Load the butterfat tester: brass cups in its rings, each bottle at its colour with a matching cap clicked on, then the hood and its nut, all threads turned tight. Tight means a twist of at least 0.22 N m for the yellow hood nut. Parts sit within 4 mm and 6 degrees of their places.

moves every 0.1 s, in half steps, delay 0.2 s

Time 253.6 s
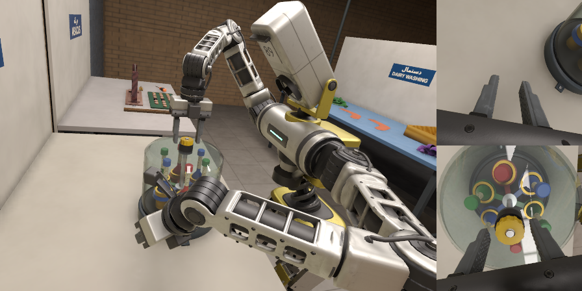C523 R489580435500600500594500533056e508504501 L479603361453577544569500572030e572560312

R500468504
R495464515497494501500
R489470530498486499524e495510542
R485478557498476499500e482532569
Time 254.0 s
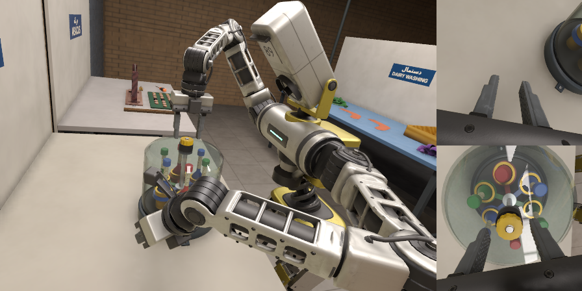C523 R489574436500600500594500535056e509503504 L479603361453577544569500572030e572560312

R479482579498468499500e484542586
R482480587500464500500e495544587
R487476581500462500500e498546577
R486470569502464501500e501540561
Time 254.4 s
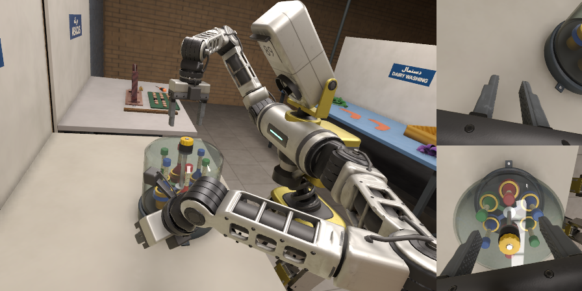C523 R485569451501600498584500554080e507511521 L479603361453577544569500572030e572560312

R480468559504466502500
R479474543504474502500
R484482528502484501500
R491492513500492500500
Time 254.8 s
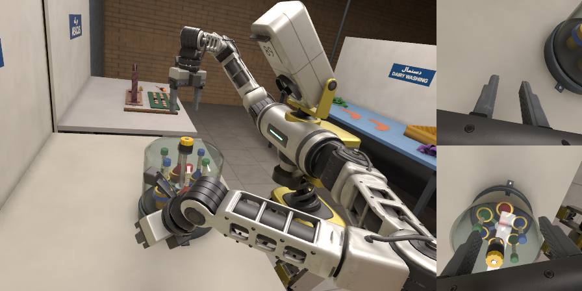C523 R481563464500600500568500573080e507518531 L479603361453577544569500572030e572560312

R496498504
hold
hold
hold
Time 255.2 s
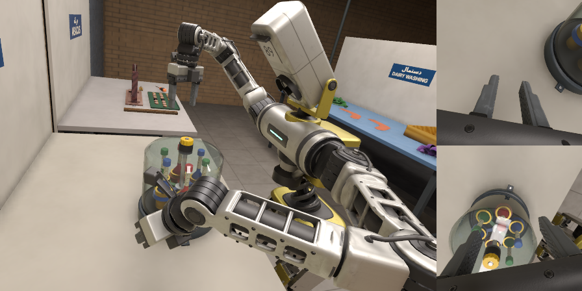C523 R480562466500600499565500576080e507519532 L479603361453577544569500572030e572560312

hold
hold
hold
hold
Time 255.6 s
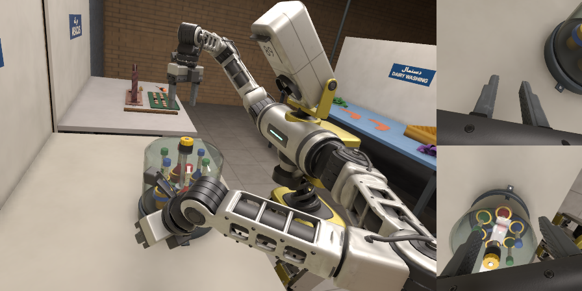C523 R480562466500600500565500576080e507519532 L479603361453577544569500572030e572560312

hold
hold
hold
hold
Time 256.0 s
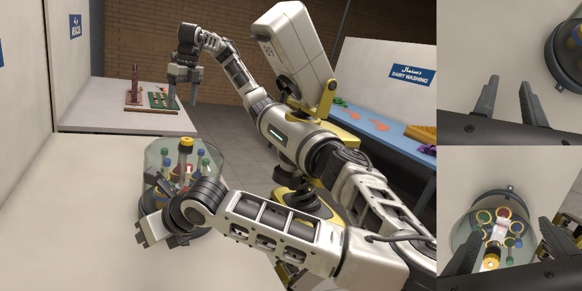C523 R480562466500600500565500576080e507519532 L479603361453577544569500572030e572560312

done
